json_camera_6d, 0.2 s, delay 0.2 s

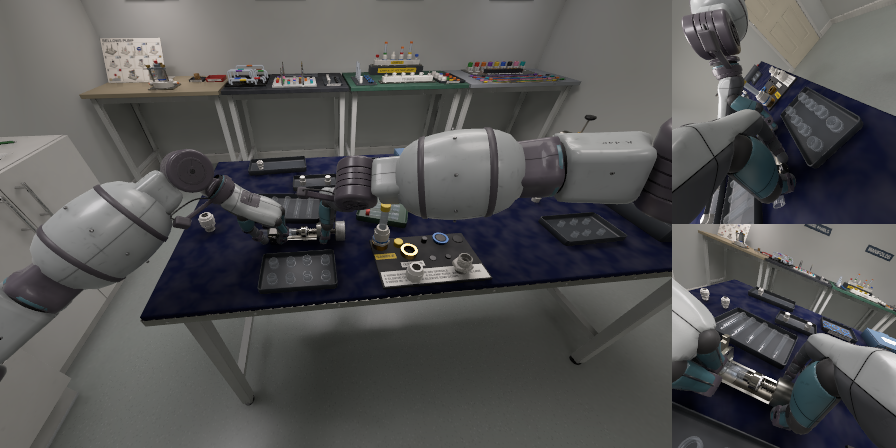R -34 15 713, -20 75 62, -6 -64 76, 24, tips 21 26 153, 22 86 155, 9 56 78. L -167 37 675, 3 57 82, -100 3 2, 8, tips 23 -39 153, 25 -80 154, 9 -54 80. Base. Head -1 40. Camera 504, 0 -76 -65
{"right": {"position": [-0.034, 0.015, 0.713], "rotation": [-0.977, -0.120, -0.176, -0.059, -0.645, 0.762], "gripper": 0.024, "thumb": [0.021, 0.026, 0.153], "index": [0.022, 0.086, 0.155], "middle": [0.009, 0.056, 0.078]}, "left": {"position": [-0.167, 0.037, 0.675], "rotation": [0.016, 0.820, -0.572, -0.999, 0.033, 0.018], "gripper": 0.008, "thumb": [0.023, -0.039, 0.153], "index": [0.025, -0.080, 0.154], "middle": [0.009, -0.054, 0.080]}, "base": [0.000, 0.000, 0.000], "head": [-0.023, 0.703]}

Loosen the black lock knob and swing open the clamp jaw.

{"right": {"position": [-0.034, 0.014, 0.712], "rotation": [-0.977, -0.119, -0.178, -0.060, -0.646, 0.761], "gripper": 0.009, "thumb": [0.024, 0.060, 0.144], "index": [0.027, 0.053, 0.144], "middle": [0.009, 0.055, 0.079]}, "left": {"position": [-0.163, 0.038, 0.673], "rotation": [0.091, 0.821, -0.564, -0.947, 0.247, 0.207], "gripper": 0.011, "thumb": [0.022, -0.036, 0.154], "index": [0.024, -0.081, 0.155], "middle": [0.009, -0.054, 0.087]}, "base": [0.000, 0.000, 0.000], "head": [-0.026, 0.704]}
